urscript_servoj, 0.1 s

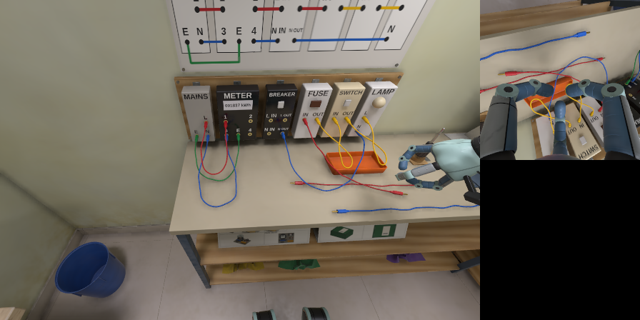R joints 51 7 101 40 72 -117, 380 -242 141, 34 34 -88, 54 70 48, 22, tips 0 -19 133, 16 9 132, -17 10 132. Torso joints 106. Base. Camera 75 205 535, 70 -4 -72, -6 -100 0
servoj([0.8824, 0.1222, 1.7625, 0.7062, 1.2580, -2.0476])
rq_move(215)
set_thumb([0.000, -0.019, 0.133])
set_index([0.016, 0.009, 0.132])
set_middle([-0.017, 0.010, 0.132])
set_torso([0.106])
set_base([0.000, 0.000, 0.0000])

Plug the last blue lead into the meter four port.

servoj([0.8378, 0.0991, 1.7993, 0.6374, 1.2944, -2.1430])
set_thumb([0.000, -0.019, 0.132])
